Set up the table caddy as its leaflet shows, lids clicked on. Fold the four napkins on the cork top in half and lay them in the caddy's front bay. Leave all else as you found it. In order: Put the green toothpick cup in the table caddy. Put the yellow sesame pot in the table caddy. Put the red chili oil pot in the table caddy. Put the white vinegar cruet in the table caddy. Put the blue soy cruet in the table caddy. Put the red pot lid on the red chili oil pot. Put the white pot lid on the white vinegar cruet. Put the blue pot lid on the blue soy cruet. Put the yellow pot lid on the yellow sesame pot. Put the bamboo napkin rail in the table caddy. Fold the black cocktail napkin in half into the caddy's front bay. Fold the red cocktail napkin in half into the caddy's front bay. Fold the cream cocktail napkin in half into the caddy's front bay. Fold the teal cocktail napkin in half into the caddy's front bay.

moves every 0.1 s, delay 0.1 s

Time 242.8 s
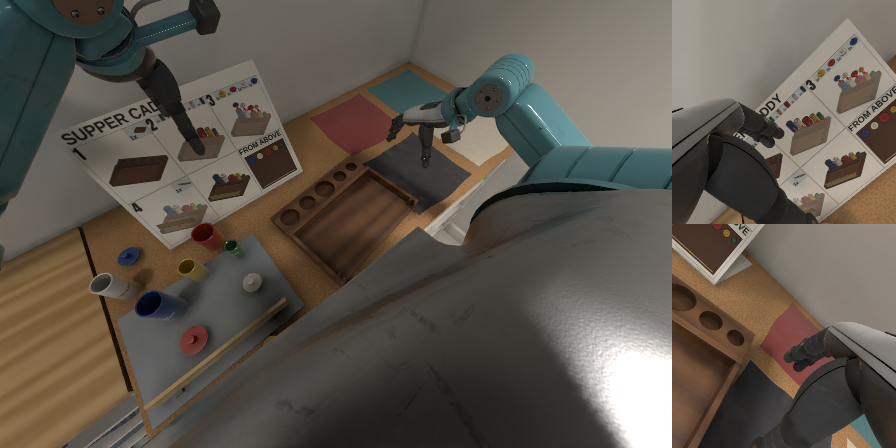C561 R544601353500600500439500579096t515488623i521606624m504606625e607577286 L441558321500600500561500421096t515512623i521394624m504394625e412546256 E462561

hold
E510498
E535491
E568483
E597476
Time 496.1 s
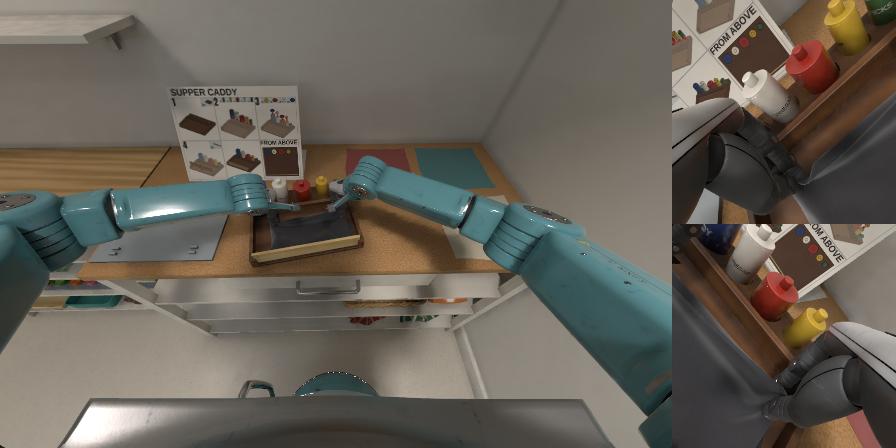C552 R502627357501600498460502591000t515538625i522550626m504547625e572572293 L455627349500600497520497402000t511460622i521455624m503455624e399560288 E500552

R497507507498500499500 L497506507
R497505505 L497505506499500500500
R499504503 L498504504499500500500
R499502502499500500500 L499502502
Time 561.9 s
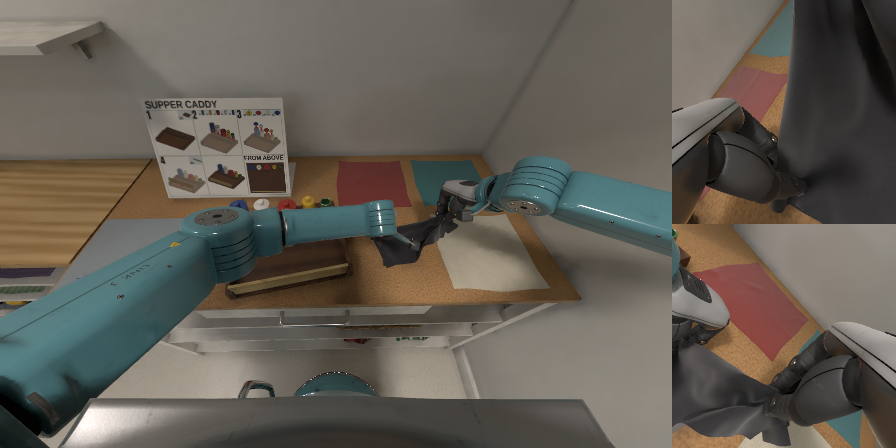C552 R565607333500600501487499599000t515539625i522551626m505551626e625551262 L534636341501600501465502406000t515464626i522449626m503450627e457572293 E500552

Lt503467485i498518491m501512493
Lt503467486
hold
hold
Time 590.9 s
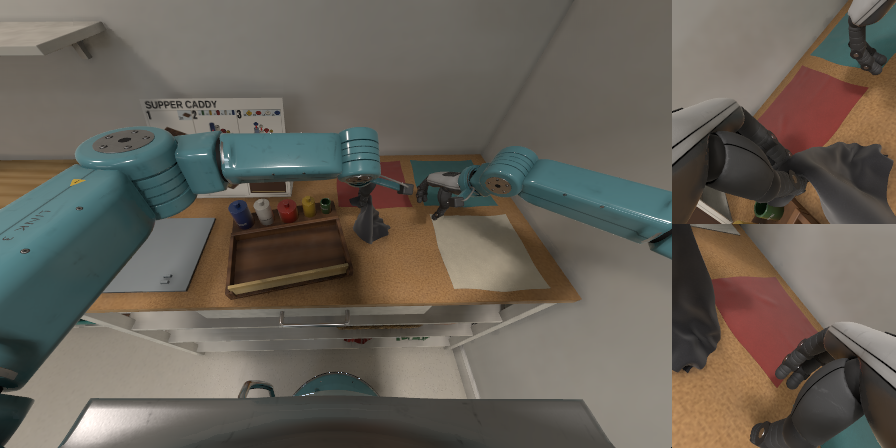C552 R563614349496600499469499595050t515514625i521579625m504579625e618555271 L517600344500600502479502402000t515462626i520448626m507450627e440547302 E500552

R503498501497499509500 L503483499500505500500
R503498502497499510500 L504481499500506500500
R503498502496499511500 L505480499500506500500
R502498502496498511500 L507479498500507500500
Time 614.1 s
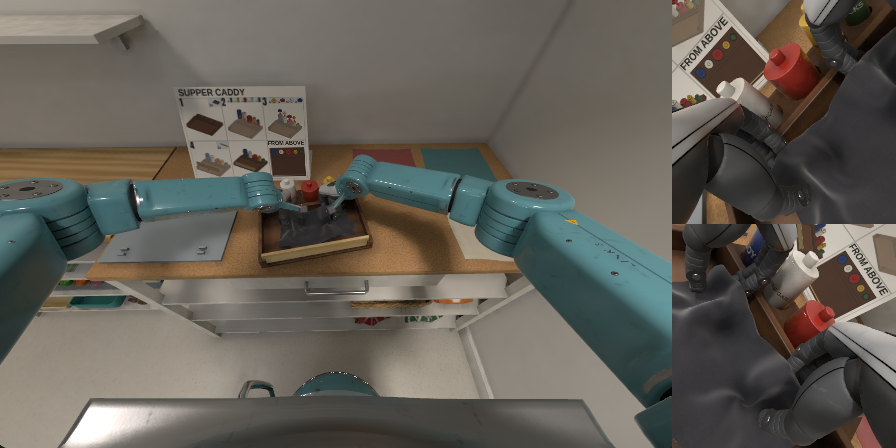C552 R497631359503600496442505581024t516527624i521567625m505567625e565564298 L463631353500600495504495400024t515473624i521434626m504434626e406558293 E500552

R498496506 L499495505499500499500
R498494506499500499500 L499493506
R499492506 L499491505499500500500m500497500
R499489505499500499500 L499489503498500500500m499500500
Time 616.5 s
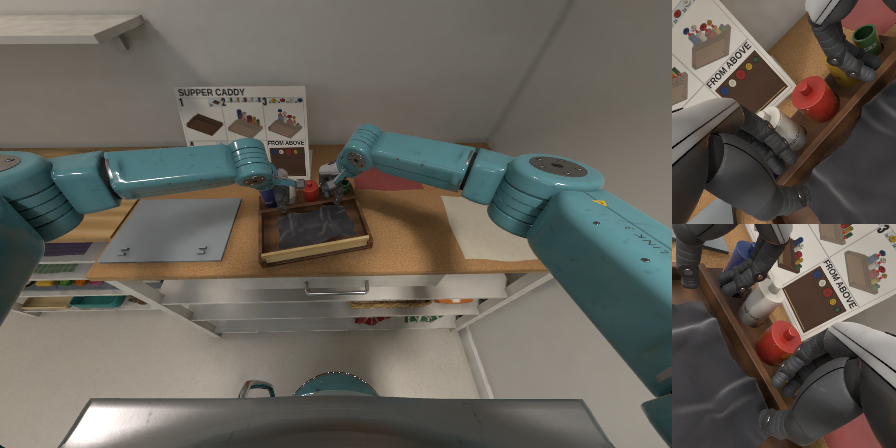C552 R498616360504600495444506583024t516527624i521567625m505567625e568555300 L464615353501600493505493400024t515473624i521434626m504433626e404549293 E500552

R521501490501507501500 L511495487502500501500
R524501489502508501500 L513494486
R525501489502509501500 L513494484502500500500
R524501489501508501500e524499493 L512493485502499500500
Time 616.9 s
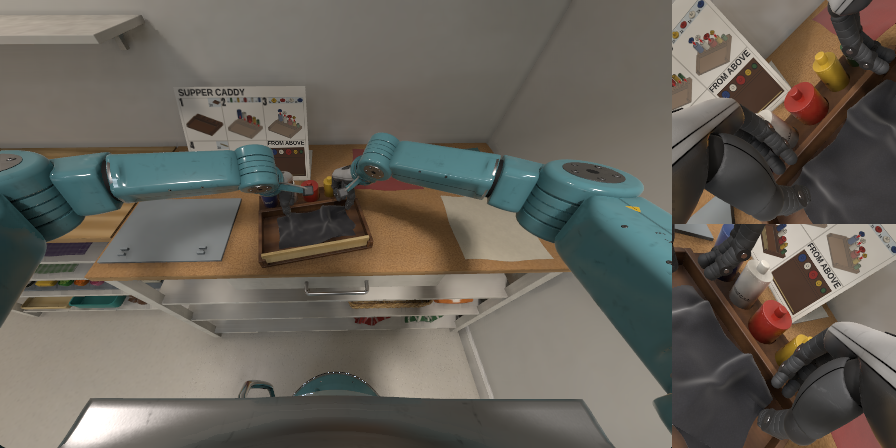C552 R507616356502600497453503588024t516527624i521567625m505567625e579556297 L468613348500600496505496400024t515473624i521434626m504433626e404549294 E500552

R522501490501507500500e521498493 L510494486502499500500
R518501492501506500500e517500493 L509495489
R514502494501505500500e513501494 L507497491
R510501496500504500500 L505498494501500500500
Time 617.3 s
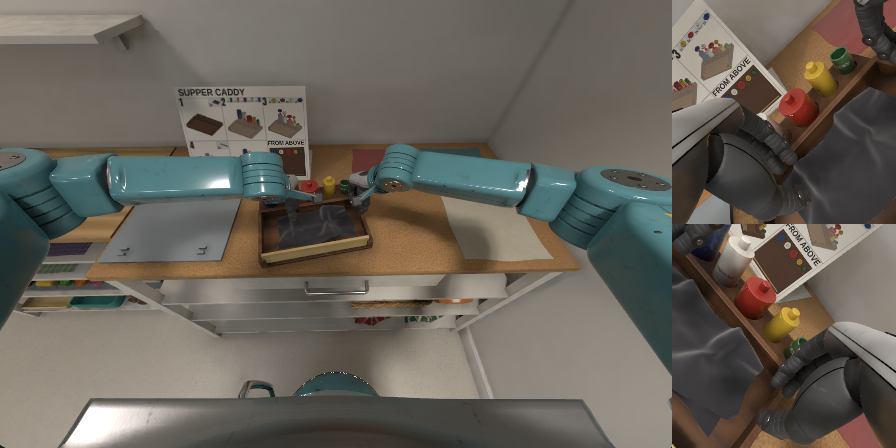C552 R516616352500600499463501593024t516527624i521567625m505567625e588556294 L473610342500600499506499400024t515473624i521434626m504433626e405549294 E500552

R507501497500502500500 L503498496
hold
L501500500
hold
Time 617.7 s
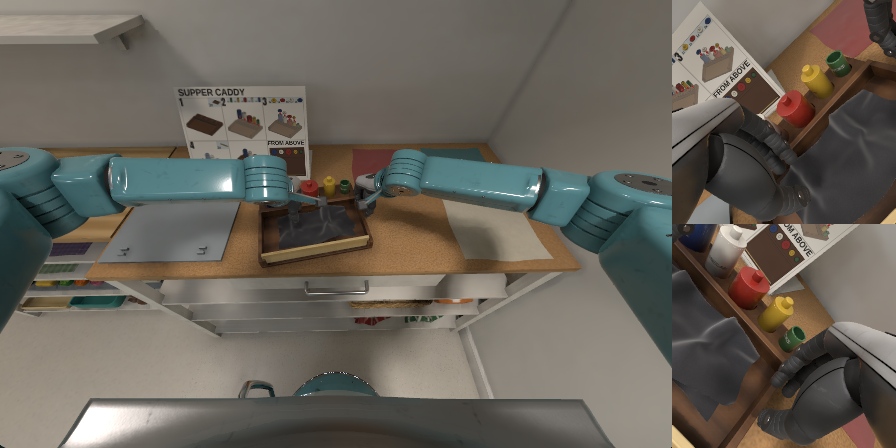C552 R520617351500600500466500594024t516527624i521567625m505567625e591556292 L474609340500600500506500400024t515473624i521434626m504433626e406549295 E500552

hold
hold
R499501501501500501500
R497504502503501501500
R495507503505501501500
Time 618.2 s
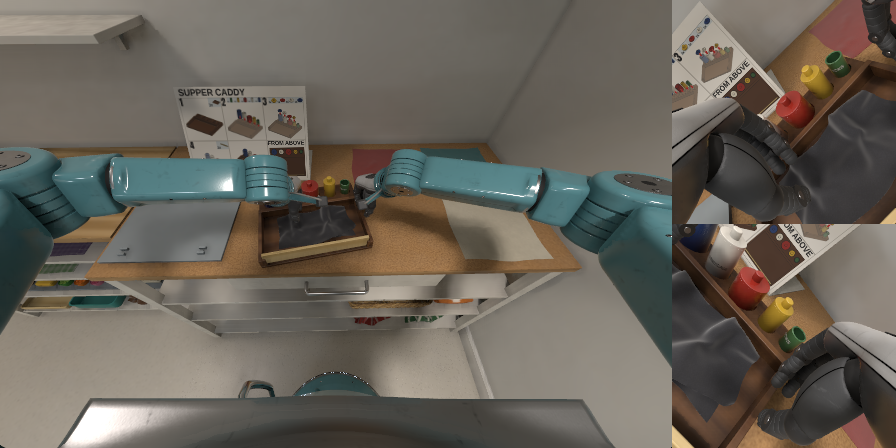C552 R519617351500600500466499594024t516527624i521567625m505567625e591557292 L474609340500600500506500400024t515473624i521434626m504433626e406549295 E500552

R493509504507501502500
R491512505509501503500
R490514506511501504500
R489516506512502505500
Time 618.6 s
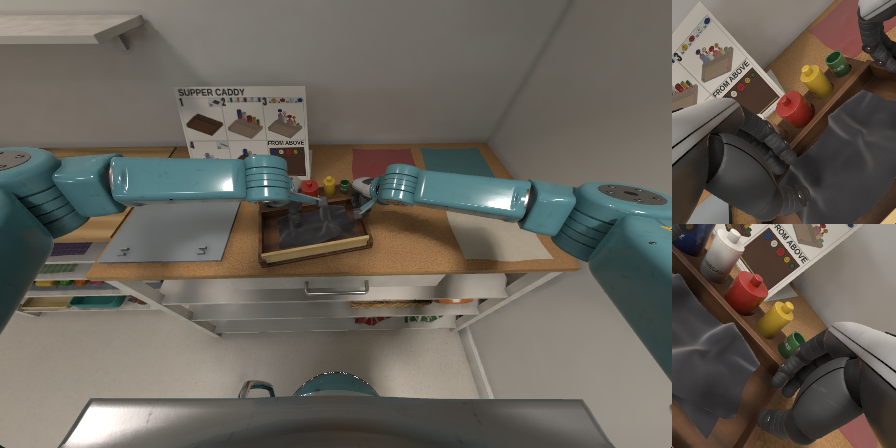C552 R516621353497599510468489594024t516527624i521567625m505567625e590561292 L474609340500600500506500400024t515473624i521434626m504433626e406549295 E500552

R489516505512502505500
R492517503509501503500
R495517502
R498516502
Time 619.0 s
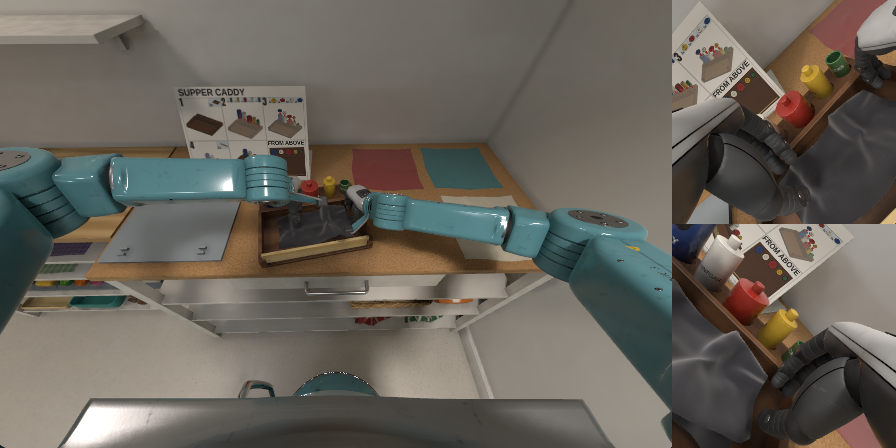C552 R512627356492596526471473592024t516527624i521567625m505567625e587571289 L474609340500600500506500400024t515473624i521434626m504433626e406549295 E500552

R499513501e496503500
R500509500
R501505500
hold
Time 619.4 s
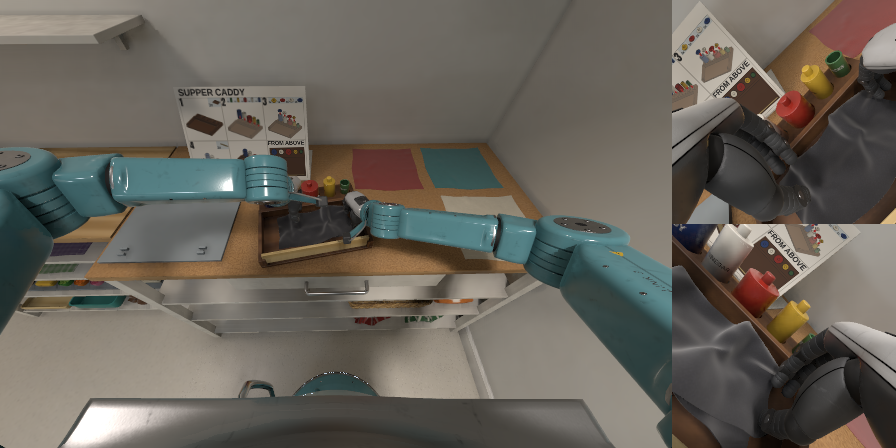C552 R511633356492596527471472592024t516528624i521567625m505567625e585573288 L474609340500600500506500400024t515473624i521434626m504433626e406549295 E500552

hold
R500502500
Rt499498501
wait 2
R501503499
R501503498
R502503496t499497500
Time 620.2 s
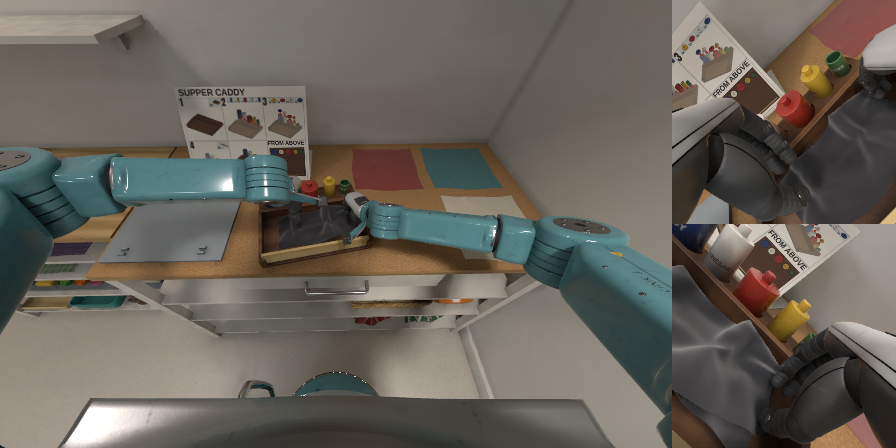C552 R511633356491596527471472591023t515528624i521567625m505567625e585573288 L474609340500600500506500400024t515473624i521434626m504433626e406549295 E500552

R502503495
R502502494t500495501
R502502494
R503502493t500494501
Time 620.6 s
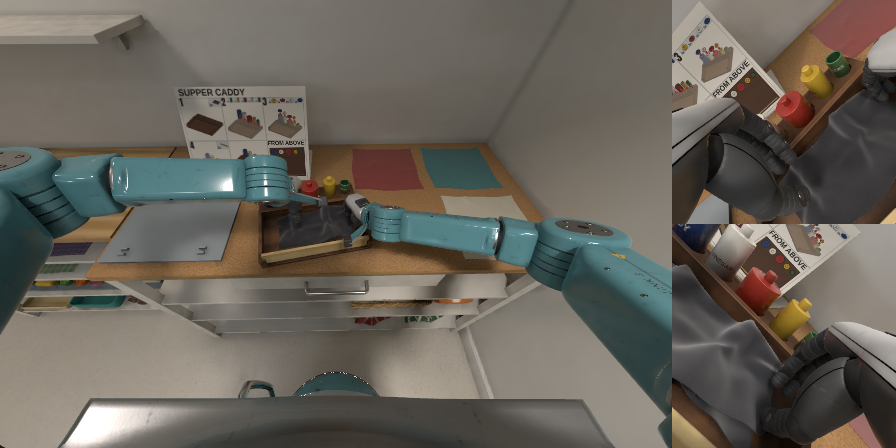C552 R512633354491596527471472591022t515529624i521567625m505567625e587574288 L474609340500600500506500400024t515473624i521434626m504433626e406549295 E500552

R503502493
R502503493t500494501
R502503494
R502503494
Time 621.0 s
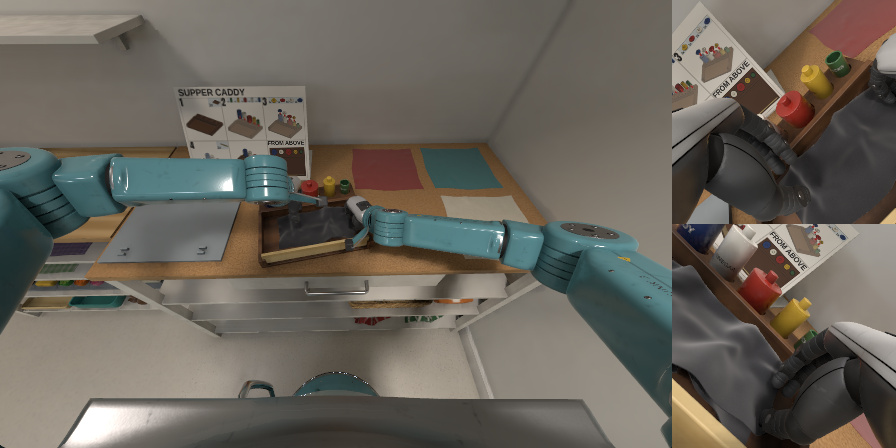C552 R512633352491596527471472591024t515528624i521567625m505567625e588574287 L474609340500600500506500400024t515473624i521434626m504433626e406549295 E500552

R502503496t500494501
R502503497
hold
Rt500494501
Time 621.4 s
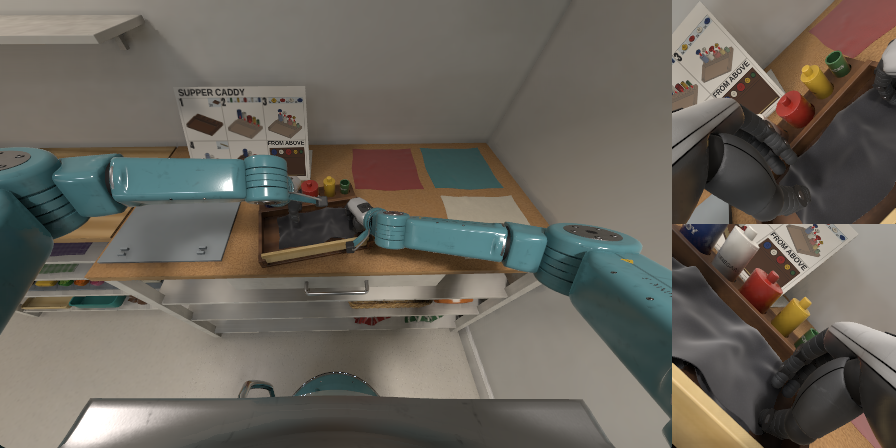C552 R513633350491596527471472591024t515528624i521567625m505567625e589575286 L474609340500600500506500400024t515473624i521434626m504433626e406549295 E500552

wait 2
R501503499500499500500
R502503499500497500500
R503503499499494499500t500494501
R504502499499493499500
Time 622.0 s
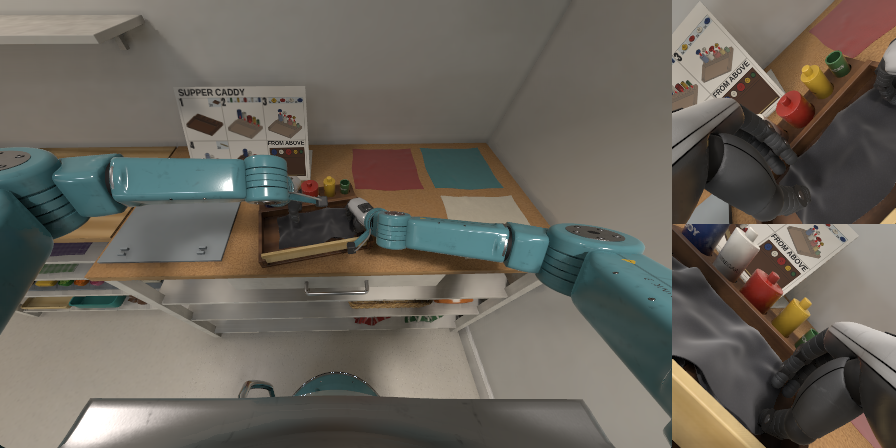C552 R513633350490596526468472591024t516528624i521567625m505567625e590574286 L474609340500600500506500400024t515473624i521434626m504433626e406549295 E500552

R504499500499494499500
R503495500t499494501
R502491501498498500500
R502488501498499499500t500502500
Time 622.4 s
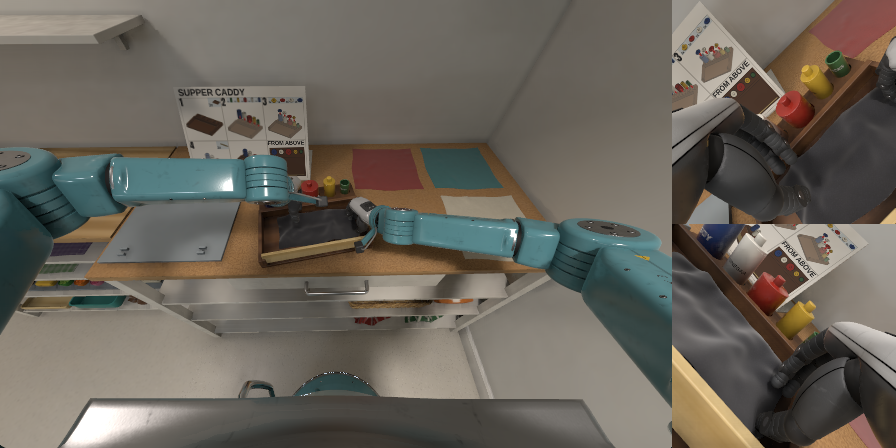C552 R514632350490596524462474589030t515522625i521567625m505567625e592571286 L474609340500600500506500400024t515473624i521434626m504433626e406549295 E500552

R502487501497500498500t500505499
R503488501495501498500
R503487501494502498500e500483508
R504488500494502497500e499482508
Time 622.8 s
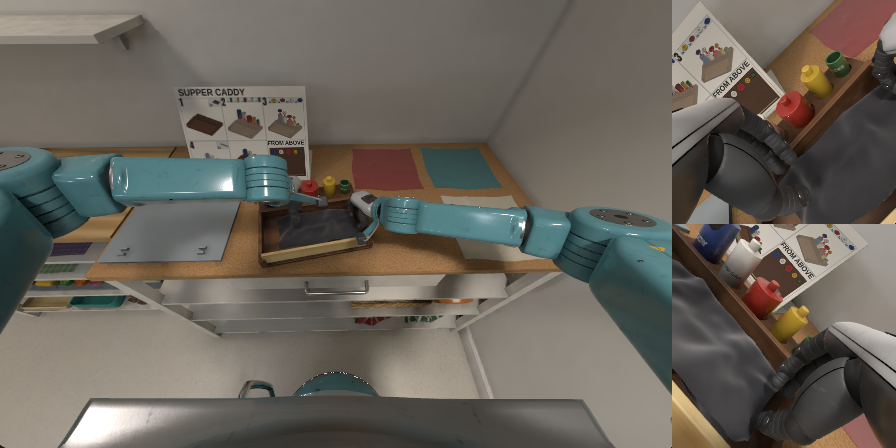C552 R515626350492598519462480590026t515526624i521567625m505567625e593565289 L474609340500600500506500400024t515473624i521434626m504433626e406549295 E500552

R504488500494502497500
R504488500494502498500
R504489500494502498500
R505489500494502498500
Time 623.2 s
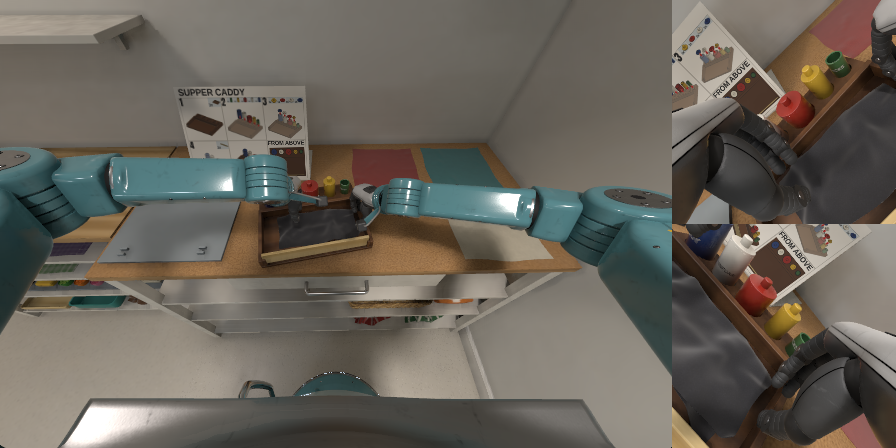C552 R517622350495599512464488592025t515527624i521567625m505567625e593560291 L474609340500600500506500400024t515473624i521434626m504433626e406549295 E500552

R504489501495501498500
R504490500495501498500
R502492500496501498500
R502494500497501498500
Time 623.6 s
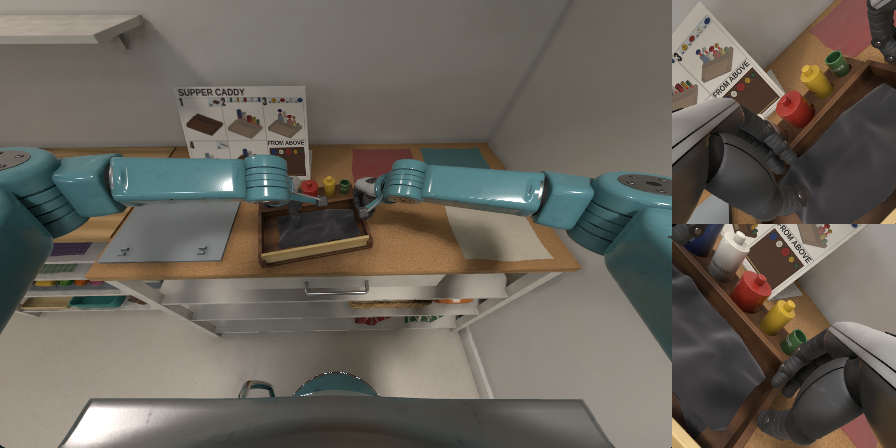C552 R519617350498600504465496594025t515527624i521567625m505567625e593556292 L474609340500600500506500400024t515473624i521434626m504433626e406549295 E500552

R501496500498501499500
R501497500
R501499500499500500500
hold
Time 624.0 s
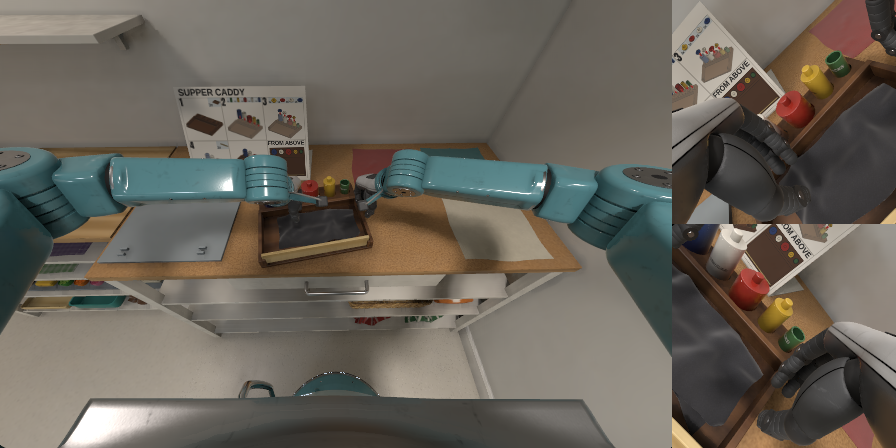C552 R520616349500600500467500594025t515527624i521567625m505567625e592554293 L474609340500600500506500400024t515473624i521434626m504433626e406549295 E500552

R500500500
hold
hold
R500497502500501500500t500494500i500506500m500506500 L500498503500501500500t500505500i500494500m500495500
R501494504t500488500i500512500m500512500 L500495508500502500500t500511500i500489500m500489500
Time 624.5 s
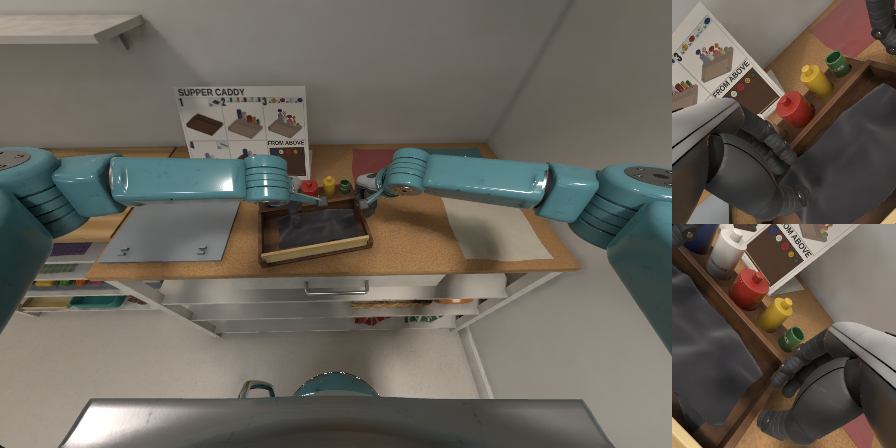C552 R520615349500600500466500594025t515527624i521567625m505567625e592554293 L474609340500600500506500400024t515473624i521434626m504433626e406549295 E500552

R502489508501502500500t500486500i500514500m500514500 L501491513500503500500t500515500i500485500m500485500
R503486511501504500500 L502488517501504500500
R503482514500505500500 L502486524501506500500e504489503
R504479518500506500500 L502486530501507500500
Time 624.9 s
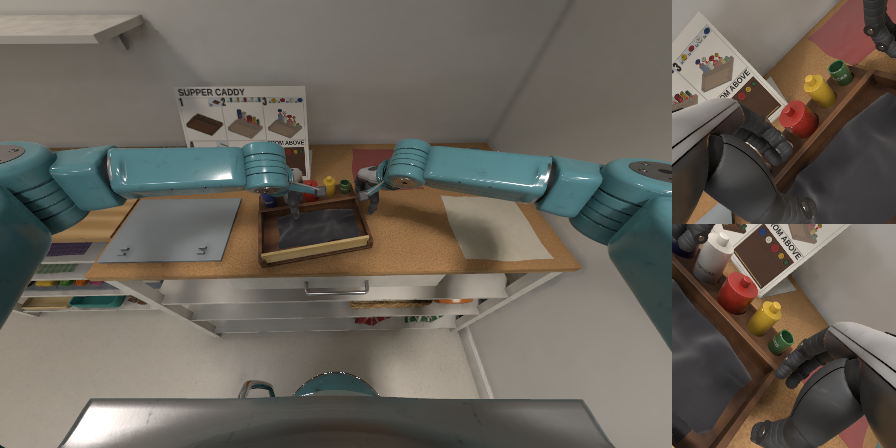C552 R521610353500600500471500596053t515513624i521581625m505581626e591551294 L475605347500600501501501400054t515487624i521419626m504418626e407546296 E500552

R505479524501507500500t500499500e491488506 L502488535501507500500
R506483527501507500500e490488506 L502492537501506500500
R505488528500506500500 L502495537501505500500
R505492527500505500500 L502497534501505500500
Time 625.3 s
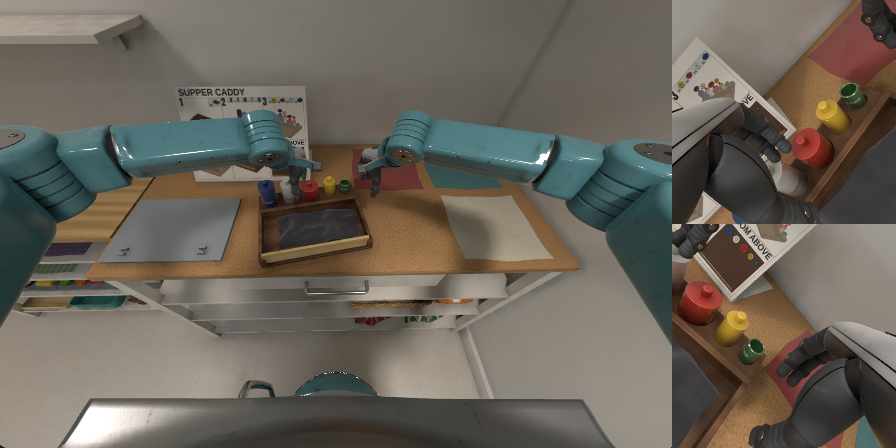C552 R523602363500600501480499598055t515512624i521582625m505582625e587547296 L476601361500600501491501400056t515488624i521418626m504418626e412544298 E500552

R503495523501504500500 L502499528501504500500
R503496518501504500500 L501499522501503499500
R502498512 L501499515
R501498508 L500500509500501500500
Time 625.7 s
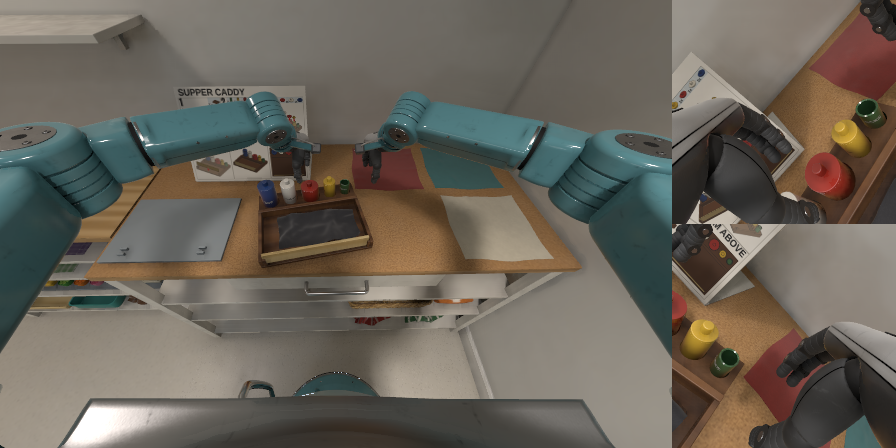C552 R524600372500600501486499599055t515511624i521582625m505582625e582546298 L477600372500600502486502401056t515488624i521418626m504418626e417545299 E500552

R501500504500501500500 L500500504
hold
R500500500
L500500500
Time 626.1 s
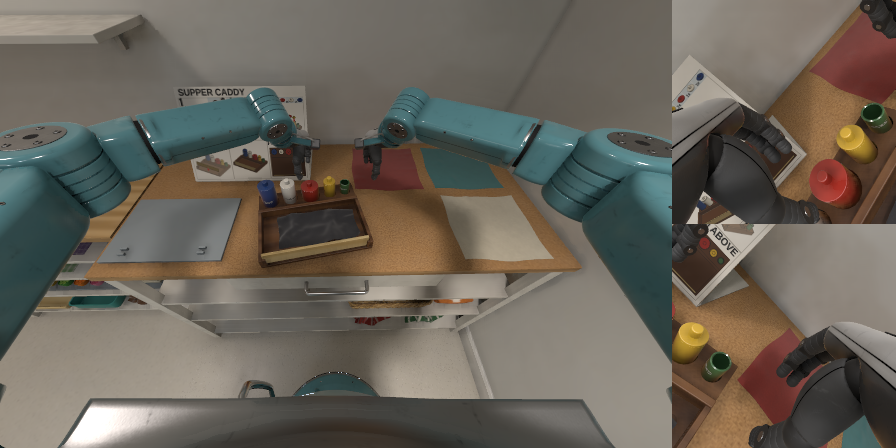C552 R525600374500600501487499599055t515511624i521582625m505582625e581546298 L477600374500600502485502401056t515488624i521418626m504418626e419545300 E500552

hold
B503498500
B509492500
B517484500
B526477500
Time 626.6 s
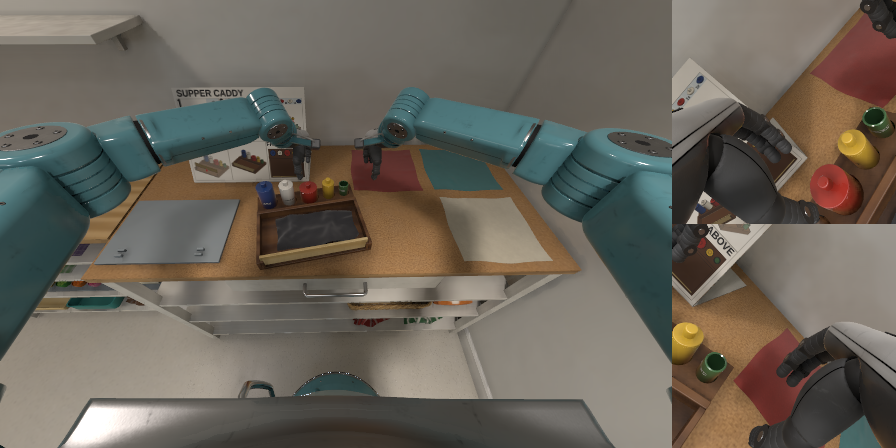C552 R525600374500600501487499599055t515511624i521582625m505582625e581546298 L477600375501600502485502401056t515488624i521418626m504418626e418545300 E500552

B534470500
B539464500
B543461500
B546459500
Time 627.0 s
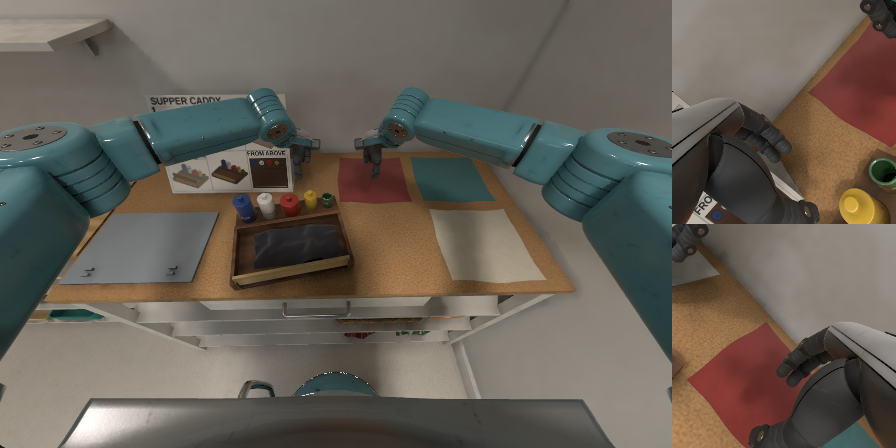C552 R525600374500600501487499599055t515511624i521582625m505582625e581546298 L477600374500600502485502401056t515488624i521418626m504418626e419545300 E500552

B546458500
B545460500
B542463500
B537467501
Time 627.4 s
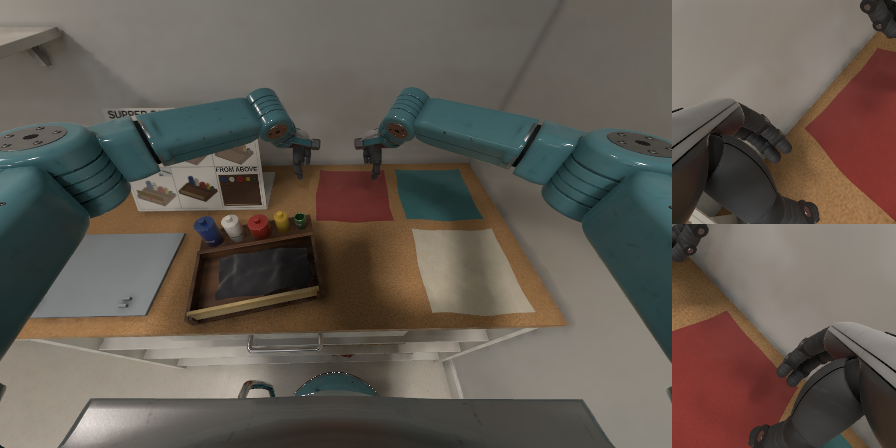C552 R525600374500600501487499599055t515511624i521582625m505582625e581546298 L477600374500600502485502401056t515488624i521418626m504418626e418545300 E500552

B531472501
B523479500
B514486500
B506494500
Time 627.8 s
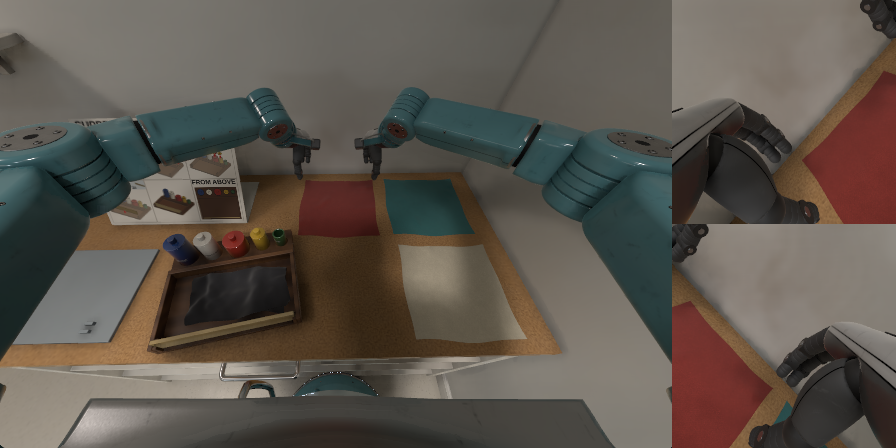C552 R525600374499600501487499599055t515511624i521582625m505582625e580546297 L476600374500600502485502401056t515488624i521418626m504418626e417545299 E500552

hold
hold
hold
hold
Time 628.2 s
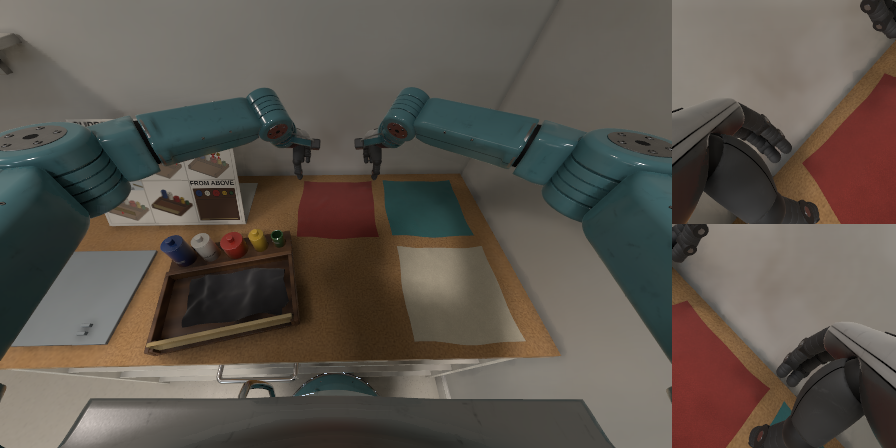C552 R525600374500600501487499599055t515511624i521582625m505582625e581546298 L477600374500600502485502401056t515488624i521418626m504418626e419545300 E500552

R500504500 L500504500
R500508500 L500508500
R500513500 L500513500
R500517501 L500517500
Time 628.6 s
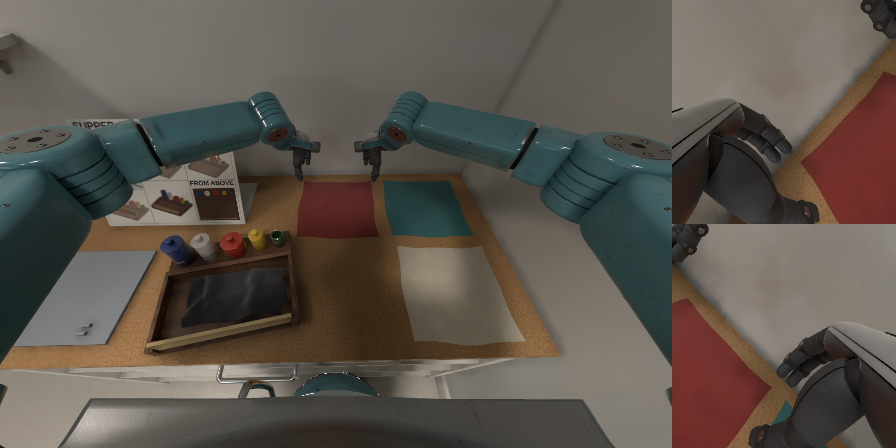C552 R525602374500600501487499599055t515511624i521582625m505582625e581547298 L477602374500600502485502401056t515488624i521418626m504418626e419546300 E500552

R500524500 L500523501
R499528500 L500528501
R500532501 L500532500
R500533501 L500534500
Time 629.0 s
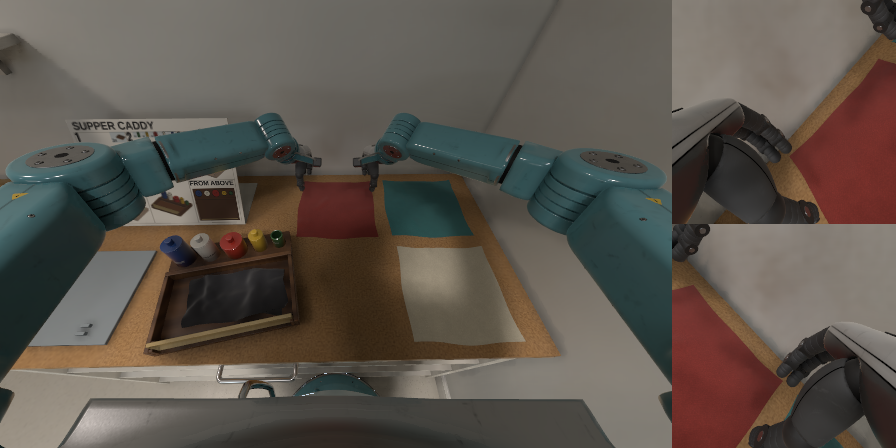C552 R525614374500600501487499599055t515511624i521582625m505582625e579554298 L477614374500600502485502401056t515488624i521418626m504418626e421553299 E500552

R500535500 L500535501e509516499
R500535500 L500534501e509515498
R500532500 L500531500e509515498
R500528500 L500528500
